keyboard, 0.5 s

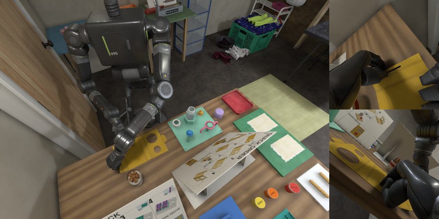R -230 821 345, 29 81 -51, 50 -58 -64, 0, tips 21 44 80, 17 51 125, 6 43 75, -10 40 67, -22 38 60. L -275 804 236, 10 99 7, 84 -12 53, 0, tips 15 -52 123, 22 -67 124, 8 -58 130, -10 -43 56, -22 -42 51. Base. Camera 830, -3 81 58, 100 4 0

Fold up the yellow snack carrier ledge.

L> d1 f7 w1 k6 j8 thumb 1 1 1
